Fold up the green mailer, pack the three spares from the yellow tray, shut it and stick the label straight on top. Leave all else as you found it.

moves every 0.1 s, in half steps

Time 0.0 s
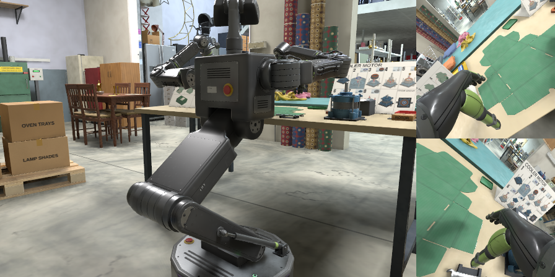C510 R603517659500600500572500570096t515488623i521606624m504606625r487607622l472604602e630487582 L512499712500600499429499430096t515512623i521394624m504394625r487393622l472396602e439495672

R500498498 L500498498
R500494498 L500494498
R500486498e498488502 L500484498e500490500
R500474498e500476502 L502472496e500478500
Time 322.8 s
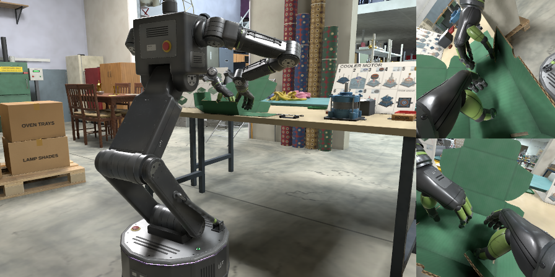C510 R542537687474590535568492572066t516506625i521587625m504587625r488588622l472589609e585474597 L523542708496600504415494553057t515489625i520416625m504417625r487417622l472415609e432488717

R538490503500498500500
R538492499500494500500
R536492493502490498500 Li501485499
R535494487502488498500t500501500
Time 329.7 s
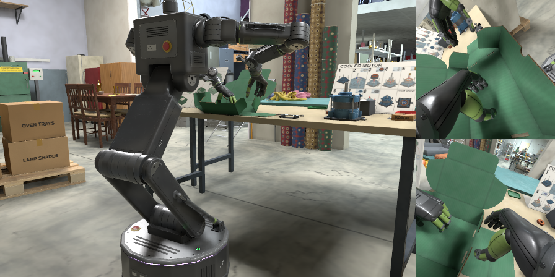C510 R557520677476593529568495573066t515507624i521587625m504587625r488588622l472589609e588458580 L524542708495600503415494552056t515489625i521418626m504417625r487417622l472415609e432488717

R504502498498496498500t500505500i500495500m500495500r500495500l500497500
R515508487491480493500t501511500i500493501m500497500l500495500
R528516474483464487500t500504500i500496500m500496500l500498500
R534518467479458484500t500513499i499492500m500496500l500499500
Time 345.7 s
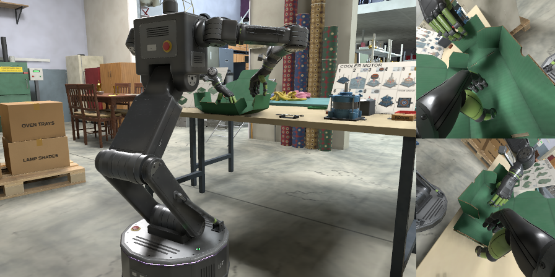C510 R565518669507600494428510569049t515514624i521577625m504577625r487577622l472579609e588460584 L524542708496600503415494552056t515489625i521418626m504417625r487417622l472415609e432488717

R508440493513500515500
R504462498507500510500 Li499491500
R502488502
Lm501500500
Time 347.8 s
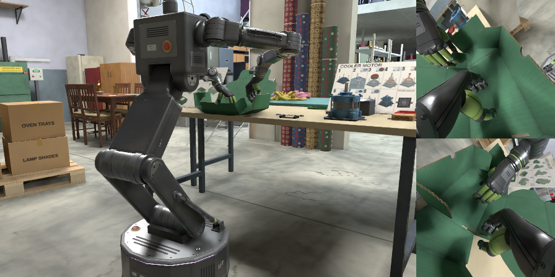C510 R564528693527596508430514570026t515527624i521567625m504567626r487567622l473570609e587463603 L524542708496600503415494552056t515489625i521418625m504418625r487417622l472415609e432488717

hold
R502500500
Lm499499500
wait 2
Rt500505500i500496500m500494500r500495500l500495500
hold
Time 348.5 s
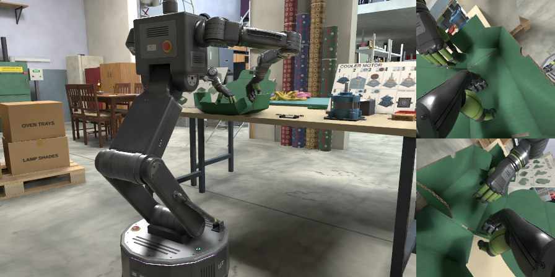C510 R564528693527596508430514570024t515528624i521566625m504566626r487566622l472569609e587463603 L524542708495600503415494552056t515489625i521418625m503418625r487417622l472415609e432488717

Rt500505500i500496500m500494499r500494500l500495500 Li500491500m500499500
Rt500504500i500496500m500494499r500494500l500495500
Rt500504500i500496500m500495500r500494500l500495500
Rt500504500i500496500m500496500r500494500l500495500
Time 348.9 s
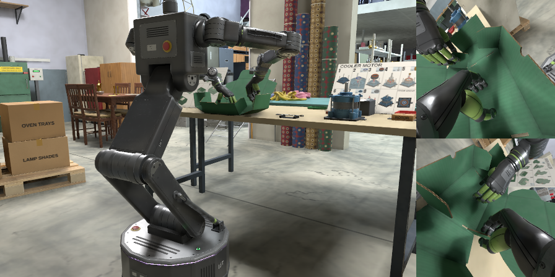C510 R564528693527596508430514570011t515534624i521561625m504558625r487558622l473562609e587463603 L524542708495600503415494552057t515489625i521417625m504417625r487417622l472415609e432488717

Rt500504500i500495500m500495500r501494500l500495500 Li501492501m501500501
Rt500504500i500495500m500495500r501496500l500495500
Rt500499500i500495500m500495500r500499499l500495500
R502500500i500495500m501500500r500500499l500496500 Li500492500
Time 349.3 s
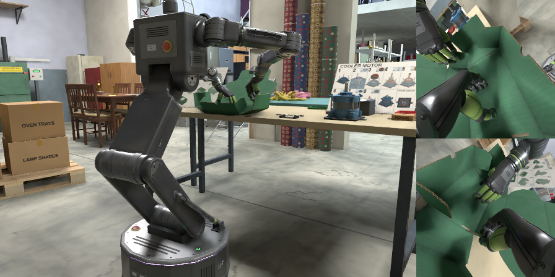C510 R564528693527596508430514570005t515535625i521555625m503554626r487555623l472556609e587463603 L524542708496600503415494552057t515489625i521417626m504417625r487417622l472415609e432488717

Rt501508498i500498499m501498499r500497499l500495500
Rt502523492i499492496m501495497r501497499
Rt504534484i499487493m500490495r501495498 Lm499500500
Rt505535482i499484492m500487494r501493497
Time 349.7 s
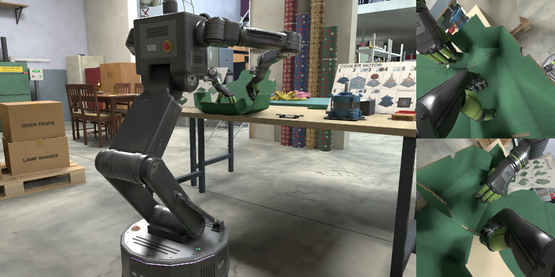C510 R564528693527596508430514570000t515539624i521552624m504555626r488556622l472551609e587463603 L524542708496600503415494552057t515489625i521417625m504417625r487417622l472415609e432488717

Rt505533483m501487493
hold
Li500493501m500501501
hold
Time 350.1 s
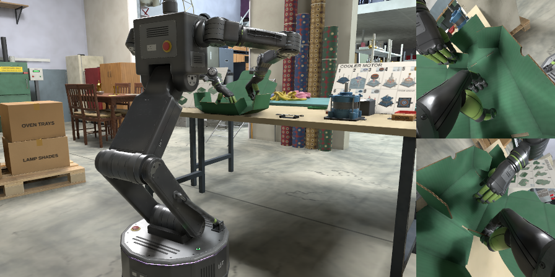C510 R564528693526596508430513570000t513540624i517551624m504554626r487555622l473551609e587463603 L524542708496600503415494552057t515489625i521417625m504417625r487417622l472415609e432488717

hold
R491502493496502502500
R479506486492502507500
R475512484491502509500
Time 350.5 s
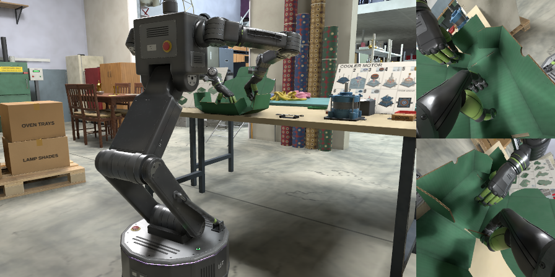C510 R561529692524597505429513570000t513540624i517552624m504553625r488553621l473551609e587464603 L524542708496600503415495552056t515489625i521418626m504418625r487417622l472415609e432488717

R473518482489502509500i503483492r501496499 Li499493500
R476522480487502511500
R480526479487502511500
R489528485489502509500i501482491m500490496r500498499l500498499
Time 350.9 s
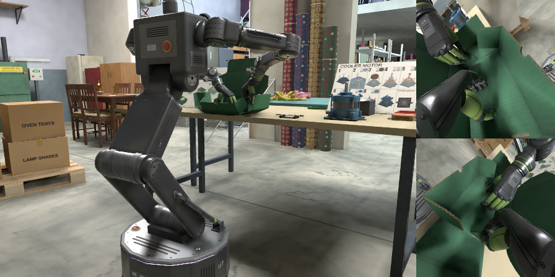C510 R556533688517598498429514569000t514540624i519552624m504552624r488552621l473551609e586465604 L524542708496600504415494552056t515489625i521418625m504418625r487417622l472415609e432488717

R495528490491500509500
R500528496492500507500i500483491m500492497
R504532498490502507500t505533482i498485492l499500500
R504532496 Li500493501
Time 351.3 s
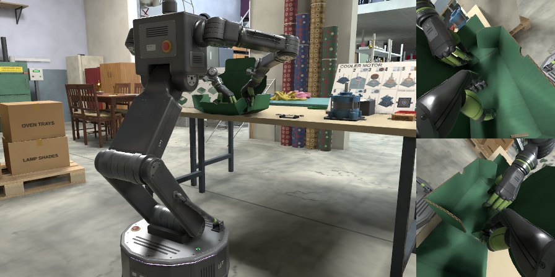C510 R555534688514599496428513569000t515539624i522551624m503551623r488551620l475549608e586467605 L524542708496600504415494552057t515489625i520417625m503417625r487417622l472415609e433488717

R506530496
hold
hold
L492502503t500512500i501480499m501487500r500488500l500489497
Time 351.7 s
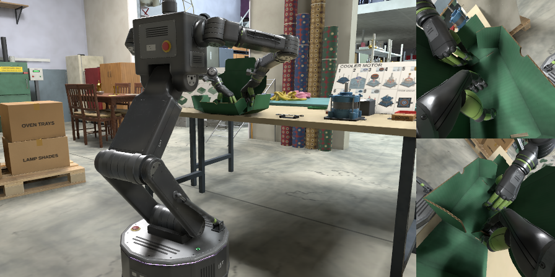C510 R555534688514599497428513569000t515539624i522551624m503551623r488551620l476549608e586467605 L523542708495600504415494552058t515489625i520416626m504417626r487416622l472414609e432488717

L492468501t500517500i501472497m501479500r500484500l500486496
L496434500i502475495m501480499r500486499
L494414504i500499500m500494499
L486408505i500509503m500502500
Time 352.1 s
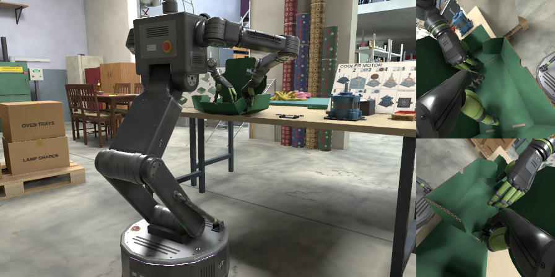C510 R555534688514599497428512569000t516539624i522551624m503551623r488551620l476548608e586467605 L521528708492599506415490552095t515506625i521393624m504398625r487400621l472401605e432482720

L478404506i500510503
L475400508i500505501e481450519
L477408508e483450517
L486444505
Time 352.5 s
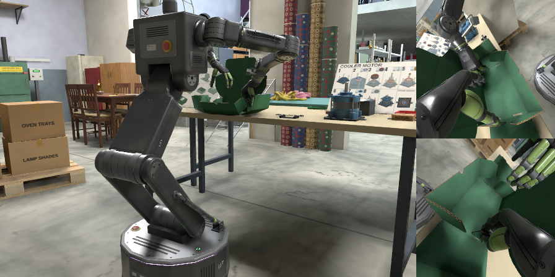C510 R555534688514599496428513569000t516539624i522551624m503551623r488551620l476548608e586467605 L516507709492599506415490552091t515506625i521401626m504400626r487400621l472401605e428472724

L496482502
hold
hold
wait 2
L502502504
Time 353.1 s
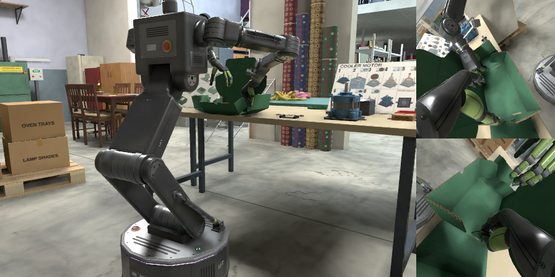C510 R555534688514599496428512569000t516539624i522551624m503551623r488551620l476548608e586467605 L515507709491599506415490552091t515506625i521401626m504400626r487400621l472401605e428471724

hold
hold
hold
L472506528496490500500t500506499i500493499m500494500r500495500l500495497
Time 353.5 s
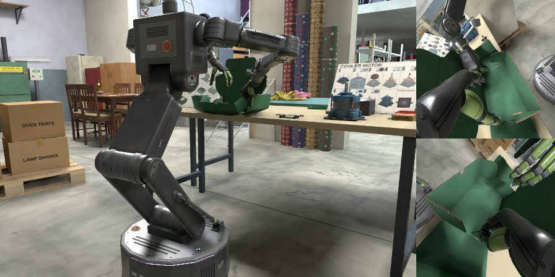C510 R555534688514599497428512569000t516539624i522551624m503551623r488551620l476548608e586467605 L515507710491599505415490552091t515506624i521400626m504400626r487400621l472401605e428471724

L440512555492480501500
L423514568488474501500r500495500
L423512566488474501500
L427512564490476501500t500501500
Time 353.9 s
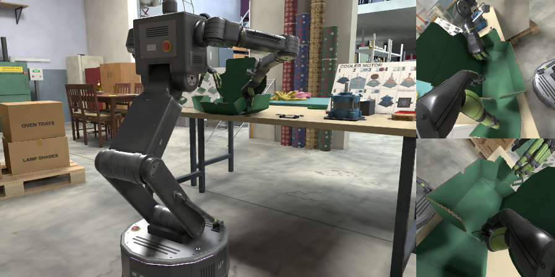C510 R555534688514599496428513569000t516539624i522551624m503551623r488551620l476548608e586467605 L498510724491600496407493535096t515512623i521394624m504394626r487393621l473398604e411473724

L429512564490476501500
L427512564490474501500e431494489
L427512566490474501500e433490487
L427512564490476501500
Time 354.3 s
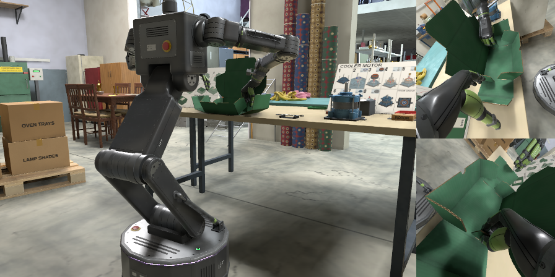C510 R555534688514599496428513569000t516539624i522551624m503551623r488551620l476548608e586467605 L482512737493599487402495517096t515512623i521394624m504394626r487393621l473398604e396472722

L429512562490476501500
L436516555490472501500
L447520542488468499500
L467528517486460497500
